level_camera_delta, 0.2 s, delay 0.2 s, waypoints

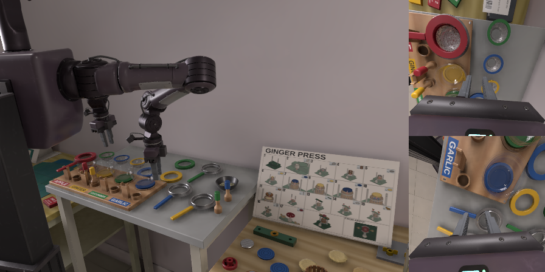R -215 536 1113, 1 100 0, 12 0 99, 37. L -477 499 1402, 6 100 7, 53 -9 84, 24. Base. Camera 636, -2 33 94, 100 7 0

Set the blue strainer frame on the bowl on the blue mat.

R512509491500466500500 L516523544492500506500 B500500500
